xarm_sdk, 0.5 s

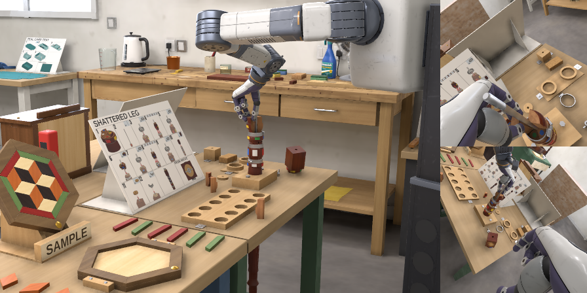R 400 -331 370, 0 0 -100, 62 78 0, 43, tips 15 7 124, 15 87 126, 6 44 74, -10 40 66, -22 39 59. L 554 61 214, -3 -15 -99, -98 -21 6, 9, tips 15 -33 125, 23 -55 126, 6 -59 126, -10 -43 57, -21 -41 52. Base. Camera -873 1467 587, 73 -65 -23, -67 -75 0
right.set_servo_cartesian([400.0, -331.0, 369.7, 179.9, 0.1, 141.3])
right.set_gripper_position(382)
right.move_thumb(14.9, 6.9, 124.5)
right.move_index(15.2, 86.6, 125.7)
right.move_middle(6.4, 43.6, 74.1)
right.move_ring(-9.8, 40.2, 66.0)
right.move_little(-21.6, 39.5, 59.3)
left.set_servo_cartesian([554.2, 60.7, 213.8, 176.7, -8.0, -77.4])
left.set_gripper_position(83)
left.move_thumb(15.1, -32.5, 124.8)
left.move_index(23.4, -55.1, 125.6)
left.move_middle(6.1, -58.7, 126.3)
left.move_ring(-9.9, -42.7, 57.3)
left.move_little(-21.5, -41.4, 51.9)
base.move(0.0, 0.0, 0.0)

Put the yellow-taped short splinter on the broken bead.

right.set_servo_cartesian([399.8, -330.9, 369.8, 179.9, 0.1, 141.3])
right.move_thumb(14.9, 6.4, 124.5)
right.move_index(15.3, 86.5, 125.7)
right.move_middle(6.4, 43.6, 74.2)
right.move_ring(-9.9, 40.2, 66.1)
right.move_little(-21.4, 39.5, 59.3)
left.set_servo_cartesian([553.4, 57.6, 211.3, 176.7, -8.0, -77.4])
left.set_gripper_position(0)
left.move_thumb(15.1, -43.5, 121.8)
left.move_index(23.4, -52.9, 125.2)
left.move_middle(5.6, -51.3, 123.3)
left.move_ring(-10.0, -42.8, 57.0)
left.move_little(-21.3, -41.3, 51.5)
base.move(0.0, -0.1, 0.0)
